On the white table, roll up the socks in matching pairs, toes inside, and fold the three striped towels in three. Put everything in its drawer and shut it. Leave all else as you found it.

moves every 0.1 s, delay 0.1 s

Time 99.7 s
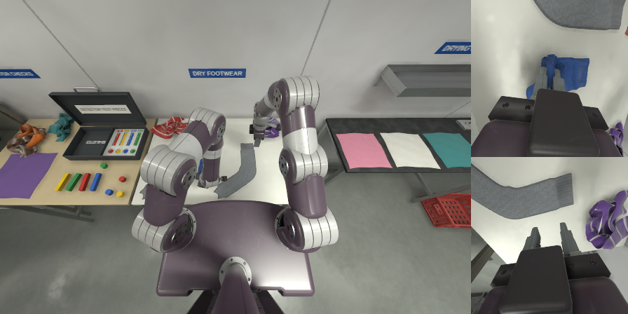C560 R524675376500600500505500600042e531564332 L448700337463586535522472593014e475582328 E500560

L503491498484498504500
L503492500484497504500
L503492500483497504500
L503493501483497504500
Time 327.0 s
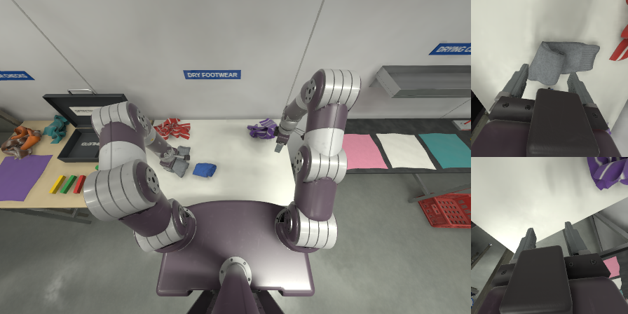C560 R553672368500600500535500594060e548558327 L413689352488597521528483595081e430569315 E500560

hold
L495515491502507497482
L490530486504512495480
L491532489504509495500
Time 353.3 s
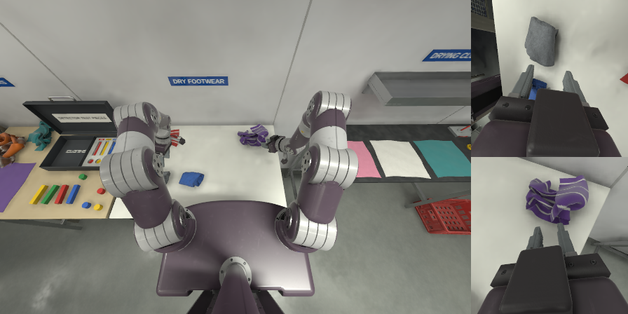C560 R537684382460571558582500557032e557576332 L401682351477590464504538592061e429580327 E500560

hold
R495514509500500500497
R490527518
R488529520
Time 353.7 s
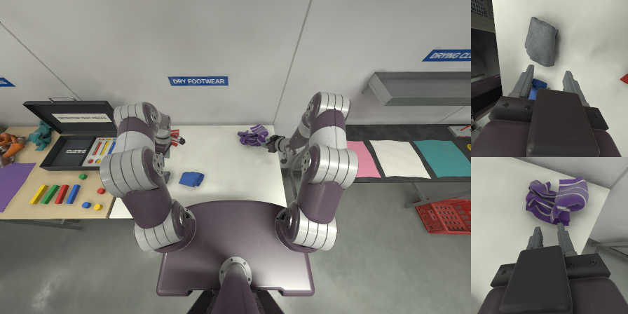C560 R536688385460571558582500557029e556582336 L401682351477590464504538592061e429580328 E500560

R489522517
R491515512
R493509507
R497504503
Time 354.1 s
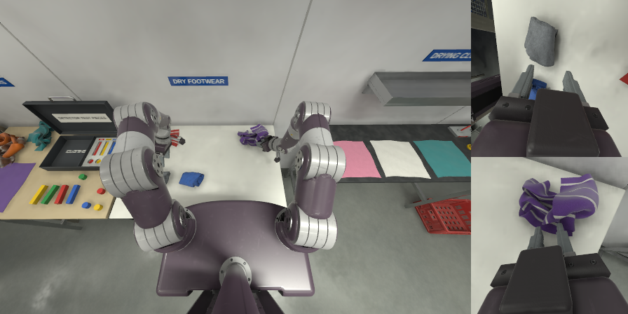C560 R532697391460571558582500557029e552590338 L401682351477590464504538592061e429580327 E500560

hold
R500499500
R500499499500500500485
hold
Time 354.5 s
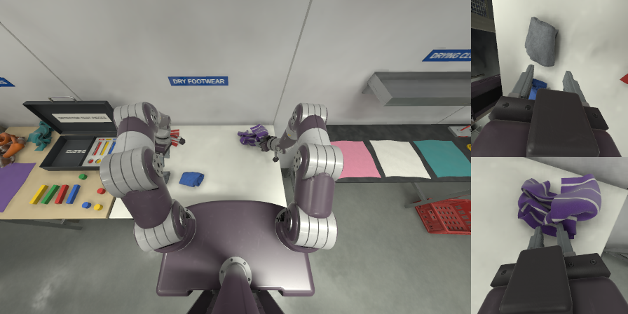C560 R531698392460571558582500557029e552591339 L401682351477590464504538592061e429580327 E500560

hold
hold
R500499499501500500486
hold
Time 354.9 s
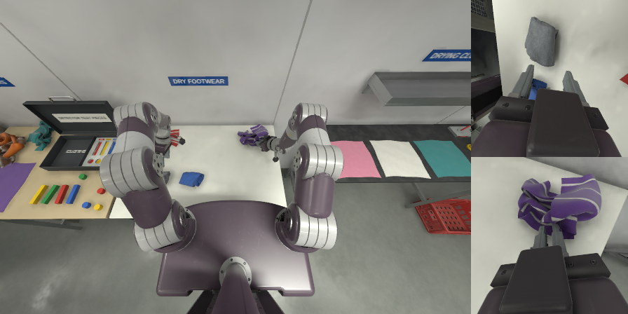C560 R531698392460571558582500557000e552591339 L401682351477590464504538592061e429580327 E500560

hold
hold
hold
R504492494500500500512
R508485488500500500524
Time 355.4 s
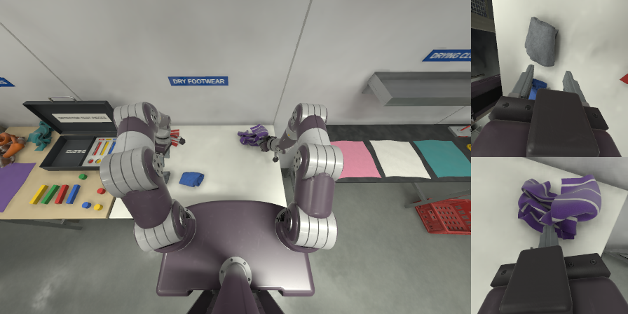C560 R532697391460571558582500557009e552590338 L401682351477590464504538592061e429580327 E500560

R510482485
R510483485500500500512
R510483485
R509484487
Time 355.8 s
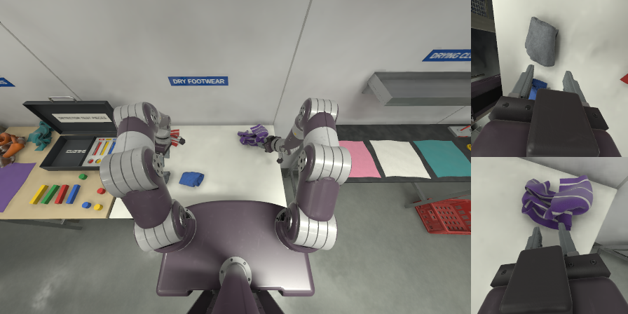C560 R536690385460571559583499556036e556582335 L401682351477590463504538592061e429580327 E500560

R506490491
hold
hold
hold
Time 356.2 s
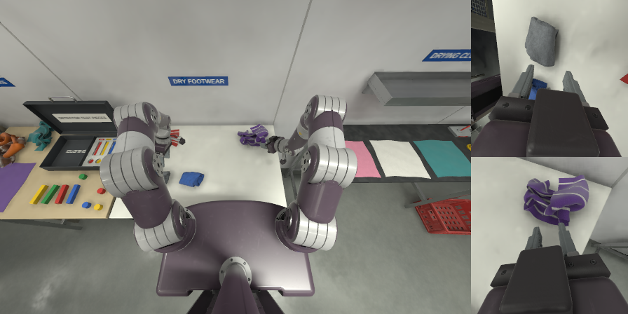C560 R537687383460571559582500557036e557579333 L401682351477590464504538592061e429580327 E500560

hold
R499500501499505504500
R497502502499510508500
R496503502499513510500
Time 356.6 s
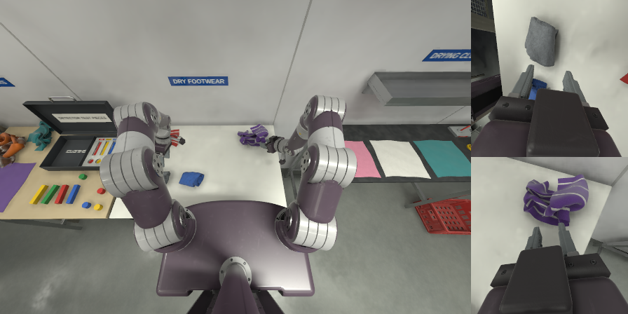C560 R536688384461568561587507549036e557581334 L401682351477590464504538592061e429580327 E500560

R496503502499513510497
R496504502498513510500
R496504502498512510500
R496503502499512509500
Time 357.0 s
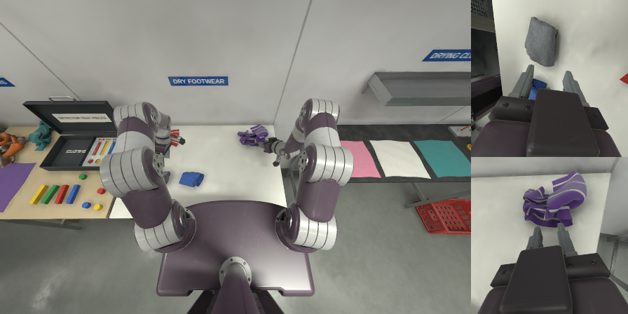C560 R535690386462565566592519534033e555584335 L401682351477590464504538592061e429580327 E500560

R496503502499513509500
R496503502499513510500
R496503502499512510500
R496503502499512509500
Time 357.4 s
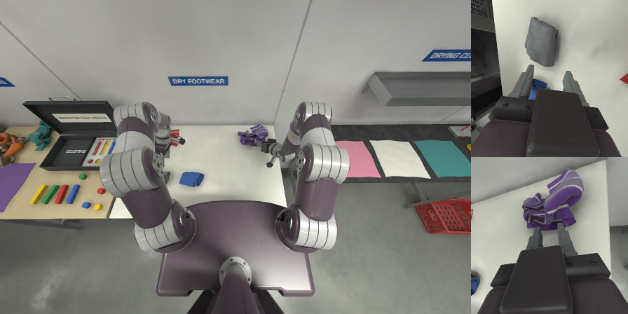C560 R533692387466561571593533516033e552588336 L401682351477590464504538592061e429580327 E500560

R496503502499512509497
R496503502499513509500
R496503502499513510500
R496503502499513510500
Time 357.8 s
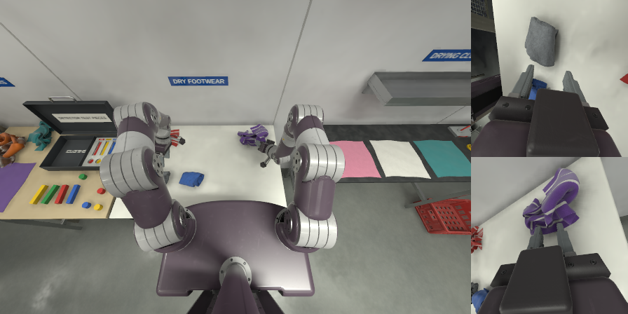C560 R531693388472558576589546498030e547591337 L401682351477590464504538592061e429580327 E500560

R496502502499511509500
R498501501499507505500
hold
hold
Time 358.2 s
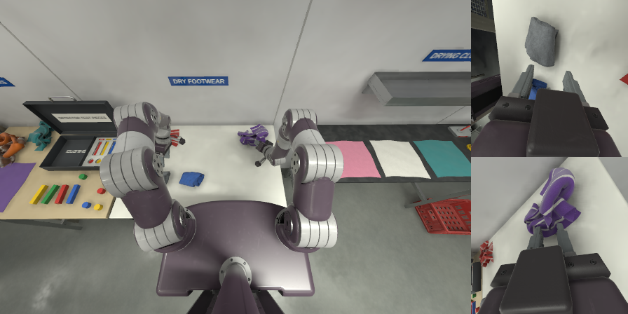C560 R530694389476557578584553488030e544593336 L401682351477590464504538592061e429580327 E500560

R500499499500500500500
R500500500e499502496 Le500501502
R498505507
R495509513
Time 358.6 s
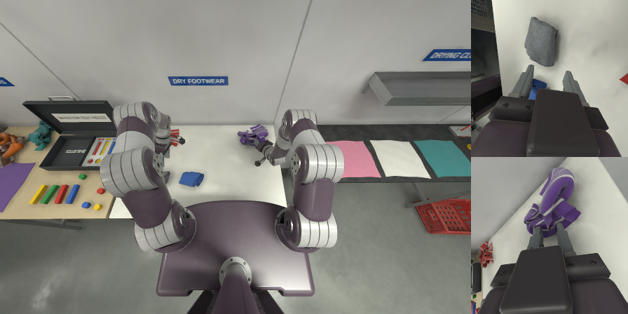C560 R530694391476557578584553488030e544593335 L401681351477590464504538592061e429579327 E500560

R494510515
R495509513500500500497
R497506509500500500497
R499503506
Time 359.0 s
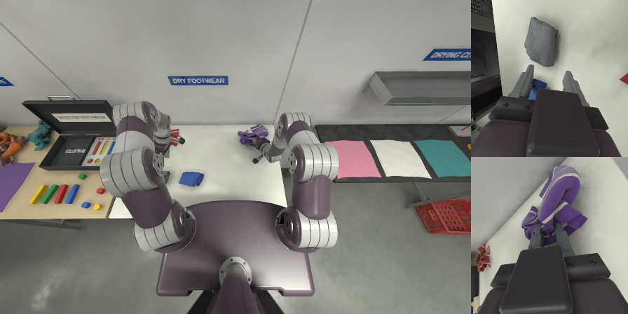C560 R528699396476557578584553488027e542598336 L401681351477590464504538592061e429579327 E500560

R500501502
hold
hold
R500499499500500500487
